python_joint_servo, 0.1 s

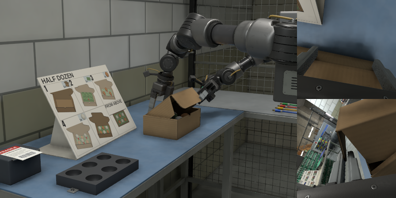R joints 78 39 -114 85 8 55 -70, 519 -94 976, -23 96 -15, 72 7 -69, 7. L joints 96 -15 -125 45 -61 16 -18, 678 -10 931, 26 3 -97, 9 -100 0, 110. Torso joints 757. Base. Camera -229 1340 1308, 57 -80 -20, -82 -58 0
right.servo_j([1.366, 0.681, -1.994, 1.481, 0.136, 0.951, -1.222])
right.gripper.move(0.007)
left.servo_j([1.680, -0.268, -2.186, 0.778, -1.068, 0.272, -0.320])
left.gripper.move(0.110)
torso.move(0.757)
base.move(0.000, 0.000, 0.000)

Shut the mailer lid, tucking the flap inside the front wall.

right.servo_j([1.368, 0.675, -2.001, 1.472, 0.138, 0.952, -1.239])
right.gripper.move(0.027)
left.servo_j([1.679, -0.269, -2.188, 0.774, -1.067, 0.274, -0.322])
